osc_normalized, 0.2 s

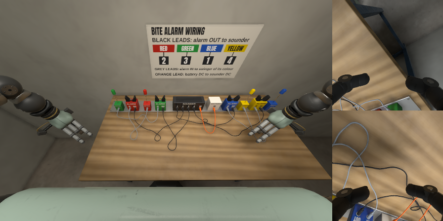R 429 -516 127, 10 14 -99, -65 76 5, 49, tips 0 -34 131, 23 101 131, 0 33 132, -23 102 129. L 426 473 127, 8 -13 -99, 63 77 -5, 49, tips 0 34 130, 23 -102 129, 0 -33 132, -23 -102 129. Base. Head 0 52. Camera 129 0 663, 62 0 -79, 0 -100 0

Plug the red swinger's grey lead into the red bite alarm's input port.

done
